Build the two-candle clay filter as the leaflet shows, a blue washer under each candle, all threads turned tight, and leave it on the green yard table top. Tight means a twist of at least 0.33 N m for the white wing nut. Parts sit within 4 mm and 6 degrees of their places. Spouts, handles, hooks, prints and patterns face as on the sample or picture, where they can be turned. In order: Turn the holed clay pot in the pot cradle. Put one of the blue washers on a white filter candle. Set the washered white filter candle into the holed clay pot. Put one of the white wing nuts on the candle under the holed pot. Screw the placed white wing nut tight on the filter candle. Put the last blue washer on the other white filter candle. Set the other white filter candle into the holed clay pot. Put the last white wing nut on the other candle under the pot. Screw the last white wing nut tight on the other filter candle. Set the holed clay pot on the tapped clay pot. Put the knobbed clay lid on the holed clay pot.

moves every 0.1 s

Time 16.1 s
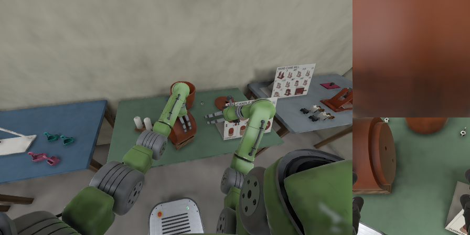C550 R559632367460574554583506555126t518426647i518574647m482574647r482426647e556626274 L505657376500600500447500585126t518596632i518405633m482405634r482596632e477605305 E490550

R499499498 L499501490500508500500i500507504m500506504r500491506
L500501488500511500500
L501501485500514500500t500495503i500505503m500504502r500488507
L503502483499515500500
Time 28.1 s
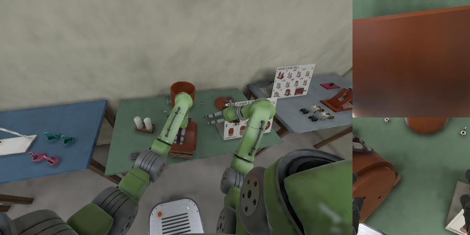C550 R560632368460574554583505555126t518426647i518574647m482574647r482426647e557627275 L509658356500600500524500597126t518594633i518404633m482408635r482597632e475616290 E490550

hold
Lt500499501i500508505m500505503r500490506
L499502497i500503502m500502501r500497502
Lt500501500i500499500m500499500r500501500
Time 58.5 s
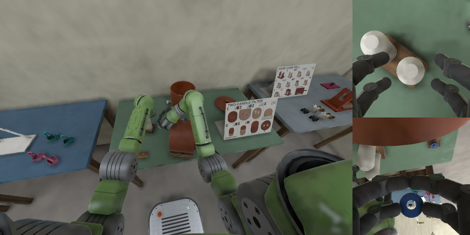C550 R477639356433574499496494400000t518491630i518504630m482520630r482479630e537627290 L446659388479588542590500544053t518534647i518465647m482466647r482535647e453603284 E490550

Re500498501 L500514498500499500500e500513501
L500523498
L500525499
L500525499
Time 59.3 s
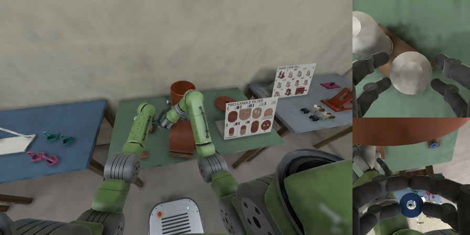C550 R477638356433574499496494400000t518491630i518504630m482520630r482479630e537626290 L446673388479588542589500545053t518534647i518465647m482466647r482535647e454610285 E490550

hold
hold
hold
Ri500497499
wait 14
Ri500498498
hold
Ri500498499
Ri500498499
Lt500498500i500502500m500502500r500498500
Lt500492500i500508500m500508500r500492500
Lt500488500i500512500m500512500r500488500
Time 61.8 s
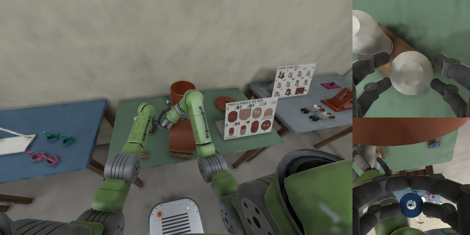C550 R477638356433574499496494400000t518491630i518504630m482520630r482479630e537626290 L446674388479588542589500545049t518532647i518467647m482468647r482533647e453610285 E490550

Lt500488500i500512500m500512500r500488500
Lt500497499i500505499m500505499r500495499
Lt500485494i500522492m500523491r500479492
Lt500472487i500539480m500540479r500462480
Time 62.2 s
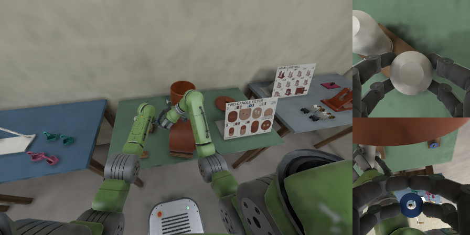C550 R477638356433574499496494400000t518491630i518504630m482520630r482479630e537626290 L446674388479588542589500545034t518525646i518475646m482475647r482525646e453610285 E490550

Lt500465481i500547471m500548470r500453471
L500499499t500466482i500546472m500546471r500454472
L500499499t499467483
Lm500547472
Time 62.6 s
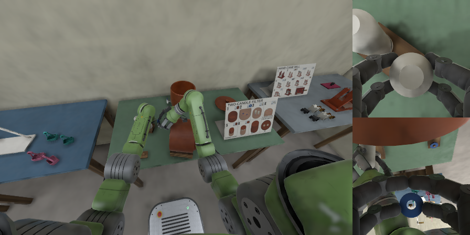C550 R477638356433574499496494400000t518491630i518504630m482520630r482479630e537626290 L446674388479589541589500545029t519522645i518477645m482476646r482524645e453610285 E490550

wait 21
Li501545474m501547471r501454473
Ri500497499
hold
Rt500502499 L500499499501500500500
hold
hold
hold
hold
hold
hold
Li501545474m501547471r501454473
Ri500498498 Li501545474m501547471r501454473
Li501545474m501547471r501454473
Rt500501499 Li501545474m501547471r501454473
Ri500498499 Lt499469484i501545473m501547470r501454472
Li501545473m501547470r501454472
Li501545474m501547471r501454473
Li501545474m501547471r501454473
Li501545474m501547471r501454473
Li502545474m501547471r502454473
Li502545474m502547471r502454473
Li502545474m502547471r502454473
Li502545473m502547470r502454472
Li502545473m502547470r502454472
Rt500502500 Li502545474m502547471r502454473
Li502545474m502547471r502454473
Li502545474m502547471r502454473
L500497500i502545473m502547470r502454472
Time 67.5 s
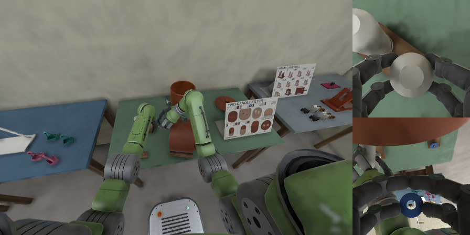C550 R477638356433574499496494400000t518491630i518504630m482520630r482479630e537626290 L446674388479588542589500545029t519522645i518477645m482476646r482523645e453610285 E490550

L500494500i502545473m502547470r502454472
L500489499i502545473m502547470r502454472
Rt500501499 L500485498i502545474m502547471r502454473
L500480499501501500500i502545474m502547471r502454473
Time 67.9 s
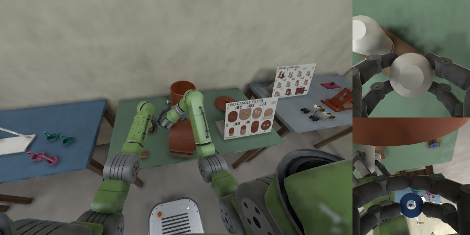C550 R477638356433574499496494400000t518491630i518504630m482520630r482479630e537626290 L447669388479588542589500545029t519522645i518477645m482476646r482523645e453609284 E490550

L500479500501502500500i502545474m502547471r502454473
R501499500 L500479501502505502500i502545473m502547470r502454472
R501498501500499500500 L500482502503510503500t498469485i502545474m502547470r502454472
R501498501 L501485504504513504500i502545474m502547470r502454472
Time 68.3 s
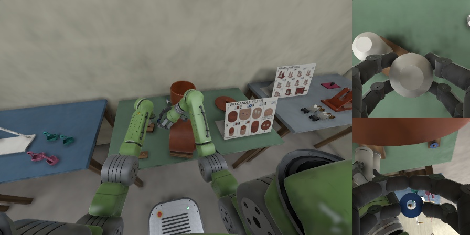C550 R478638356433574498497494400000t518491630i518504630m482520630r482479630e537626290 L447661389481586547594501535029t519522645i518477645m482476646r482523645e453608283 E490550

R501498501 L501488505506516505500i502545474m502547470r502454472
R502498502501499500500 L501490505506517506500i502545474m502547470r502454472
R502498502 L500490503507518507500i502545474m502547470r502454472
R501498502500499501500 L500489503507517507500i502545474m502547470r502454472
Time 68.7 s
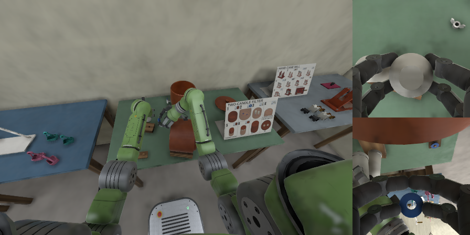C550 R478637357433574498498495400000t518491630i518504630m482520630r482479630e537625291 L447657392486581557599507515029t519522645i518477645m482476646r482523645e452610279 E490550

R501498502500499501500 L500490502507517507500i502545474m502547470r502454472
R501498502 L499489503507517507500i502545474m502547470r502454472
R501498502501499500500 L498490502507517508500i502545474m502547470r502454472
R501498502 L498490501507516508500i502545474m502547470r502454472
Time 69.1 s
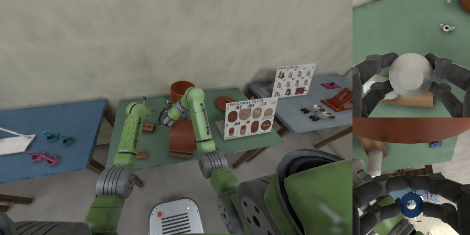C550 R479637359432573497499495400000t518491630i518504630m482520630r482479630e537625293 L447653393493574567598517491029t519522645i518477645m482476646r482523645e450613274 E490550

R501498502500499500500 L497490500507516509500i502545474m502547470r502454472
R501498502500499501500 L497489499507516509500i502545474m502547470r502454472
R501497502 L496489499508516509500i502545474m502547470r502454472
R502497502501499500500 L496490498508516509500i502545474m502547470r502454472
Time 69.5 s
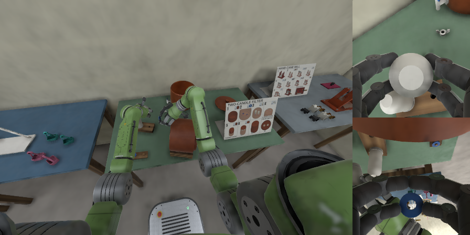C550 R479636360432573496500495400000t518491630i518504630m482520630r482479630e537624294 L446649394501566575591531472029t519522645i518477645m482476646r482523645e448616270 E490550

R502498502 L497491497508516509500i502545474m502547470r502454472
R501498502500499500500 L497490497508515510500i502545474m502547470r502454472
R501498502500499501500 L497491497508515510500i502545474m502547470r502454472
R501497502 L497490497509515510500i502545474m502547470r502454472
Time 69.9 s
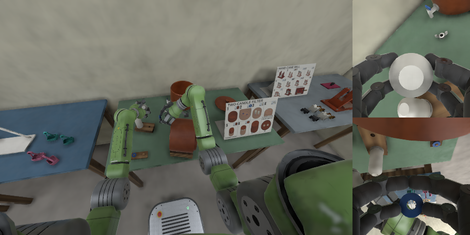C550 R480636362431573495502496400000t518491630i518504630m482520630r482479630e537623296 L445645393511557581575549456029t519522645i518477645m482476646r482523645e447619266 E490550

R502498502501499500500 L497491496509514510500i502545474m502547470r502454472
R502498502501499500500 L497490496509514510500i502545474m502547470r502454472
R501498502500499501500 L498491496509514510500i502545474m502547470r502454472
R501498502500499501500 L498491496510514511500i502545474m502547470r502454472
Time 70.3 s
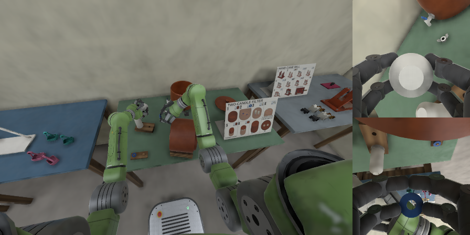C550 R480635363431572495503496400000t518491630i518504630m482520630r482479630e538622297 L444641392520548585557565450029t519522645i518477645m482476646r482523645e445621264 E490550

R502498502 L499491495510514511500i502545474m502547470r502454472
R502498501501499500500 L499491495510514511500i502545474m502547470r502454472
R501498501 L499491495510513510500i502545474m502547470r502454472
R501498502500499500500t500502499 L499491494511513510500i502545474m502547470r502454472
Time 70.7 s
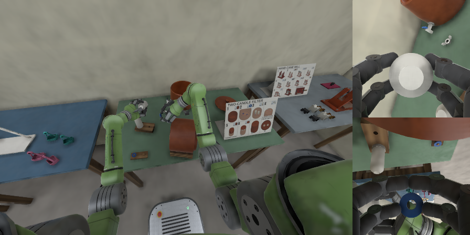C550 R480635364431572494505497400000t518491630i518504630m482520630r482479630e538622298 L444637391530540587536579451029t519522645i518477645m482476646r482523645e443624262 E490550

R502498502500499500500i500497499 L499492494511513511500i502545474m502547470r502454472
R502498502 L500493495509510509500i502545474m502547470r502454472
R501498500 Li502545474m502547470r502454472
Li502545474m502547470r502454472
